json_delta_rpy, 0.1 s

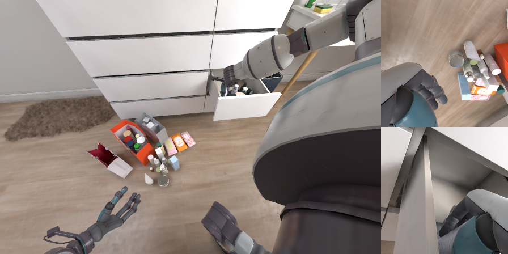R 544 -771 411, -1 0 -100, 30 -95 0, 38, tips 22 27 153, 30 85 154, 6 86 153. L 542 48 402, 23 -97 -6, 25 0 97, 66, tips 21 -15 153, 30 -101 155, 5 -102 155. Camera 283 -56 1025, 36 -45 -82, -78 -62 0

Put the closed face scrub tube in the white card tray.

{"right": {"position": {"x": -0.2, "y": -0.3, "z": 0.3}, "grip": 0.19, "thumb": {"thumb_x": -0.6, "thumb_y": -8.5, "thumb_z": 2.1}, "index": {"index_x": 0.5, "index_y": 5.2, "index_z": 1.2}, "middle": {"middle_x": -0.5, "middle_y": 3.9, "middle_z": 0.9}}, "left": {"grip": 0.56}}
